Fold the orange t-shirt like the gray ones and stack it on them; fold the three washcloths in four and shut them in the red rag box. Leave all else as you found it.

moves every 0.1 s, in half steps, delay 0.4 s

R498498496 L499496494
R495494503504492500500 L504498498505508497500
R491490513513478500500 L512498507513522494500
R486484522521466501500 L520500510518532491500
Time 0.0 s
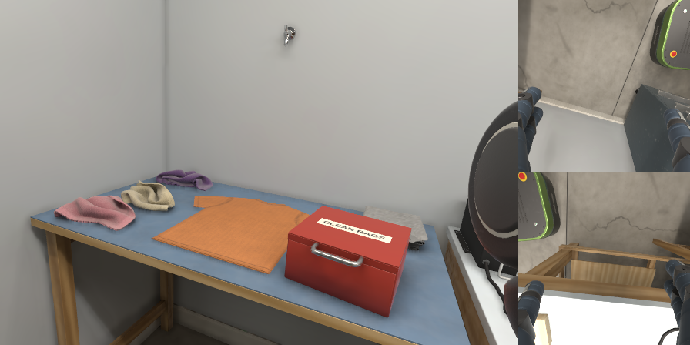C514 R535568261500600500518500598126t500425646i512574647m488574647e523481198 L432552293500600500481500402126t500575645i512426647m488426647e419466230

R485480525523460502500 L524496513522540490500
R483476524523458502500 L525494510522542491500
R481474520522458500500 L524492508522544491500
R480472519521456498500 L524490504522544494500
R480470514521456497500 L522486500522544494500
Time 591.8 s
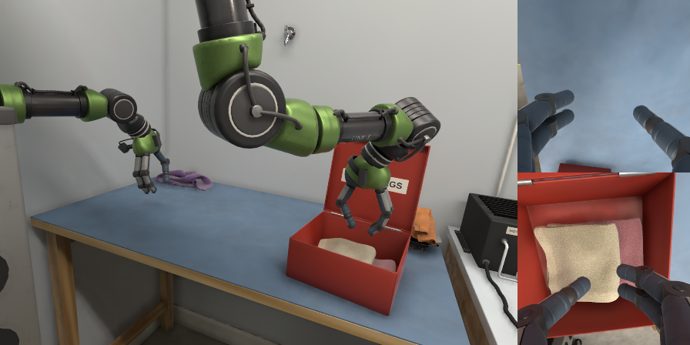C514 R562568408510599503585493448028t500477645i512522647m488522646e492511359 L436572460526596499527493596064t500541646i512460647m488460647e361510378

R402472559
R401480557502500504500
R406486554
R414490548
R427494542504500503500
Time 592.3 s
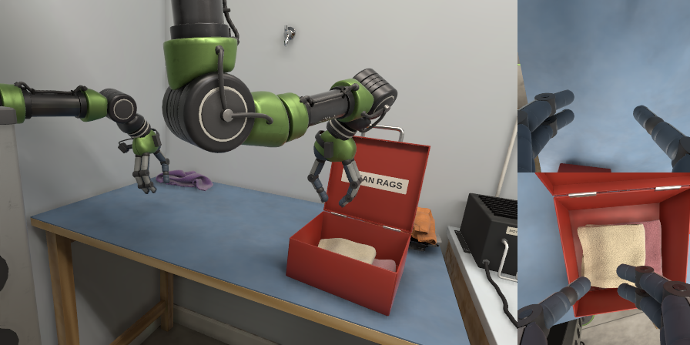C514 R545558418513599503585490448028t500477645i512522647m488522646e483513356 L436572460526596499527493596064t500541646i512460647m488460647e361510378

R442496532
R458498523
R475498512
hold
hold
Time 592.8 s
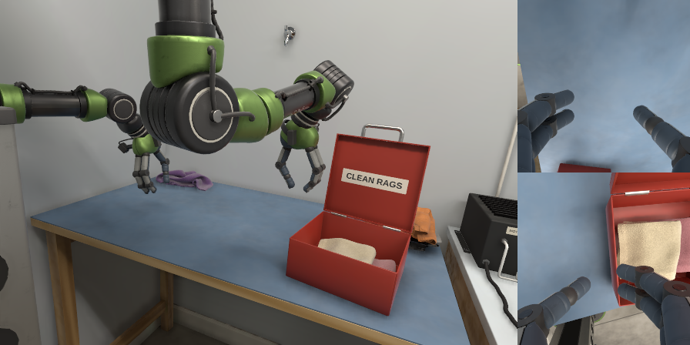C514 R528556429512599504585492447028t500477645i512522647m488522646e479513354 L436572460526596499527493596064t500541646i512460647m488460647e361510378

R497498499500500500500
hold
hold
R495498498501502506500t500498500i500502500m500502500 L498500505501498502500t500496500i500504500m500504500
R489496501500504513500 L500500513501494502500t500488500i500512500m500512500
R484496503500506518500 L501500520501492502500t500488500i500512500m500512500
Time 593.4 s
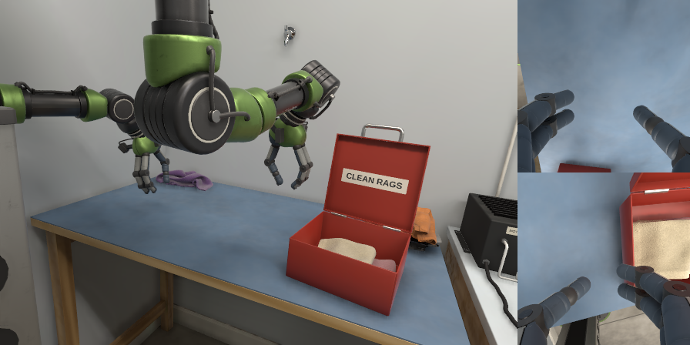C514 R524556431511599504585493447028t500477645i512522647m488522646e479513353 L436572460526596499527493596064t500541646i512460647m488460647e361510378

R483496506500506522500 L501500524501490502500t500488500i500512500m500512500
R479496508499508525500 L501500526501488502500t500498500i500501500m500501500
R477496507500508527500 L501500529499488503500t500492498i500506499m500506499
R475494508499508530500 L502500532499488503500t500496500i500504500m500504500
R473494509500510531500 L501500535499486503500t500495500i500505500m500505500
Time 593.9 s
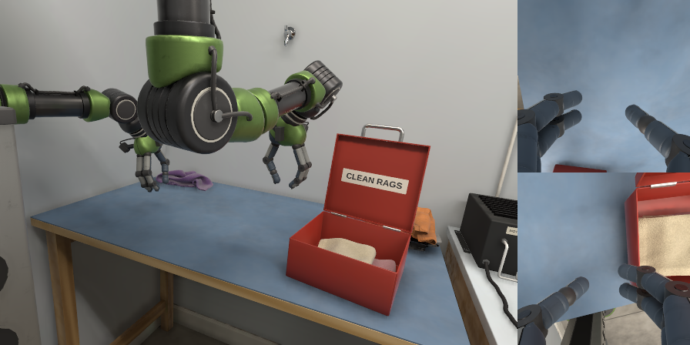C514 R522555432503600504584500445032t500475645i512524647m488524646e480513355 L436572463525597501524493597041t500529646i512471647m488472647e362510379

R472494511501510533500 L502500537500486504500t500499500i500501500m500501500
R468494511500512536500 L501500539500484504500t500489497i500508498m500508498
R467494514500512538500 L502500541500484504500t500499500i500502500m500502500
R467494514500512538500 L501502544500482504500t500495499i500504499m500504499
R465494515500512538500 L501502544500482504500t500504502i500499501m500498501
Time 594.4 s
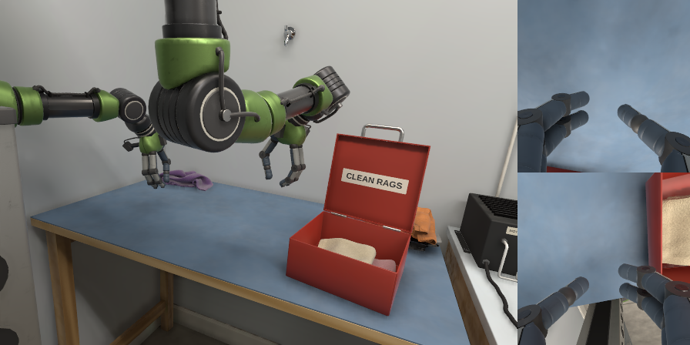C514 R516555434483598504578516440032t500475645i512524647m488524646e482513357 L436573470524597502515494599029t500523645i512477647m488477647e366512384

R462494514501512539500 L502502546500482504500t500503501
R460494515500512540500 L503500547500482504500
R460494515500512540500 L503500547500482504500
R460492517500512540500 L503500547500480504500
R460494519500512542500 L502502546500480504500
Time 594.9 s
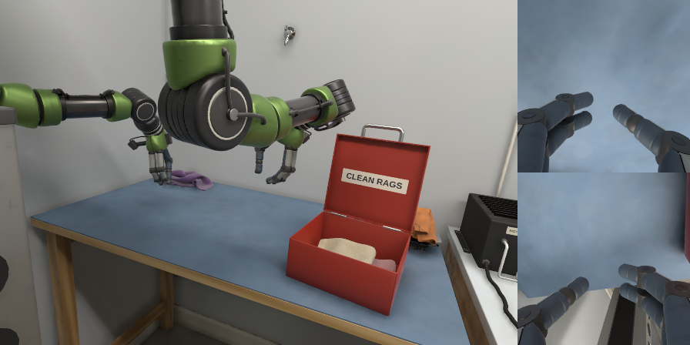C514 R509554437459591506567535434032t500475645i512524647m488524646e485512359 L437573479520598504504495600024t500520645i512480646m488480646e372513391

R459494520500512542500 L502502546500480504500
R459494520500514540500 L503500547500482504500
R457494521500512540500 L501500548500482504500
R458494523499512538500 L502500546500482504500
R460494524500512538500 L501500544500482504500
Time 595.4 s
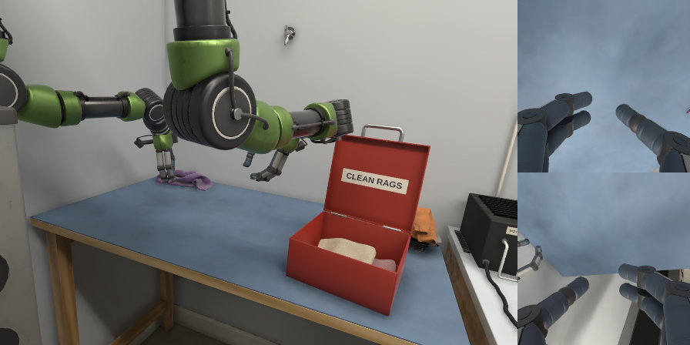C514 R501552441435575510548551429032t500475645i512524647m488524646e486512360 L438574488516598506491495599026t500522645i512479647m488479647e378513398

R460494524500512538500 L502500541500484504500
R460494524500512536500 L501500539500484504500
R462496523501510533500 L500500538500486504500
R465496524500510531500 L502500537500486504500
R467496523501510530500 L501500533499486503500
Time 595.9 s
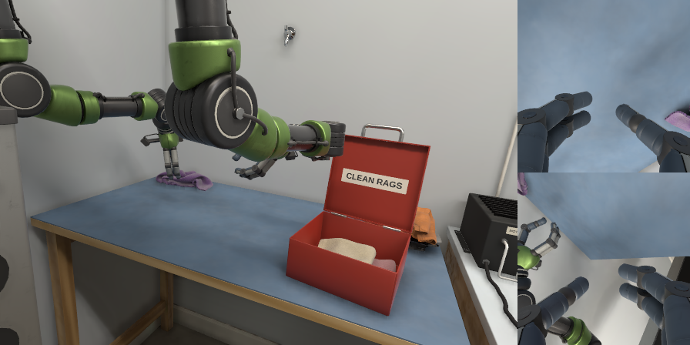C514 R492551446419556516527561426032t500475645i512524647m488524646e486512361 L438574498513599508479495598026t500522645i512479647m488479647e384512407

R468496522501510529500 L502500532499486503500
R470496521500510527500 L501500529499488503500
R471496518501508524500 L501500526499490503500
R475496517499506521500 L500500522501492502500
R483496511500504513500 L500498513501494502500
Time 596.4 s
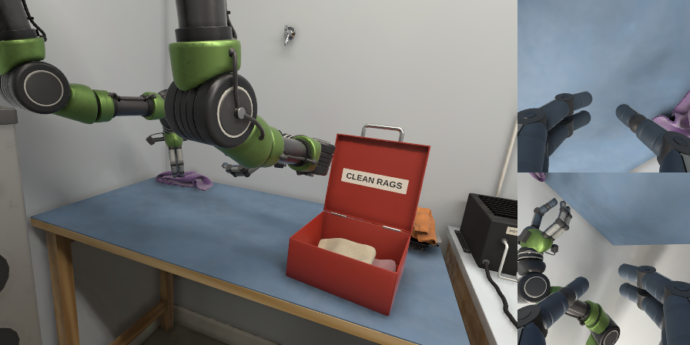C514 R485550451410536522507565424032t500475645i512524647m488524646e486512362 L439575505509599508469495595026t500522645i512479647m488479647e389510414

L499498507
hold
hold
hold
hold
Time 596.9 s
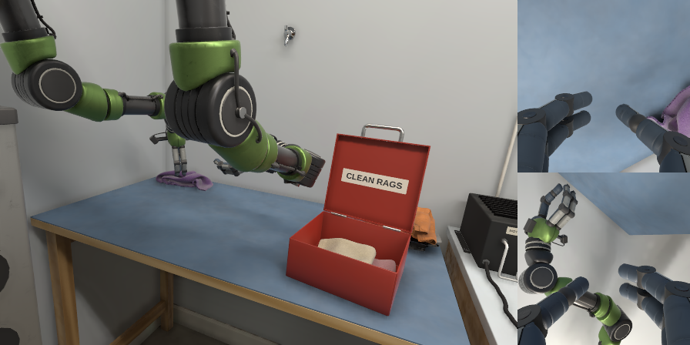C514 R481549455407525526496565424032t500475645i512524647m488524646e486512363 L439575510507599509464495593026t500522645i512479647m488479647e392509418

hold
hold
L498498496
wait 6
Re499508498 Le501508502
hold
R496498497e495522494 L497496499e500520500
R497496499e494526492 Le500524500
Re493534490 Le500532500
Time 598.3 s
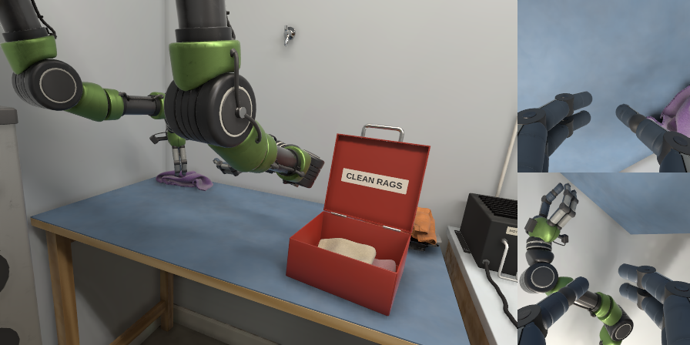C514 R481549455407524526496565424032t500475645i512524647m488524646e485512363 L439575509507599509464495593026t500522645i512479647m488479647e392509418

R499496498e493536490 Le501534502
Re493540490 Le501538502
Re493542490 L499498498e501540502
Re493546490 Le501544502
Re493550490 Le502548504
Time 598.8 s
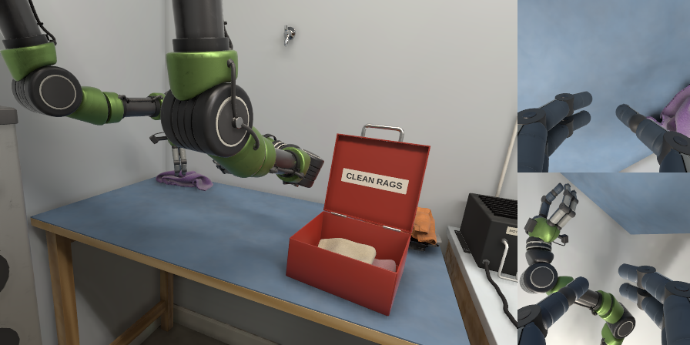C514 R481549455407525526496565424032t500475645i512524647m488524646e484517361 L439574510507599509464495593026t500522645i512479647m488479647e391514417

Re493554490 Le503552505
Re494556492 Le503554505
Re495556494 Le505554506
Re495556494 Le506552508
Re496556495 Le506552508
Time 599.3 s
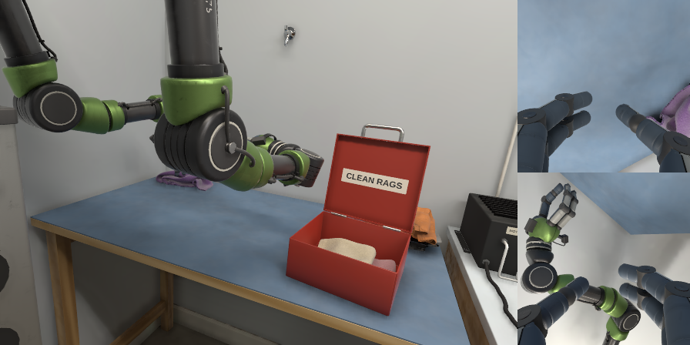C514 R481549455407525526496565424032t500475645i512524647m488524646e482527359 L439574510507599509464494593026t500522645i512479647m488479647e391524417

Re498556496 Le507552510
Re499556498 Le507552510
Re499556498 Le508552512
Re500556500 Le509552514
Re500556500 Le509552514
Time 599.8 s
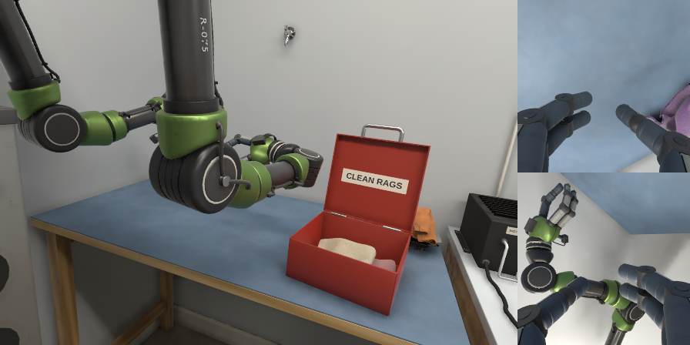C514 R481548455407525526496565424032t500475645i512524647m488524646e481538357 L439574510507599509464494593026t500522645i512479647m488479647e392534418

Re501556502 Le510550515
Re502556504 Le511550517
Re503556505 Le512550516
Re504556505 Le513550518
Re505556506 Le513548518
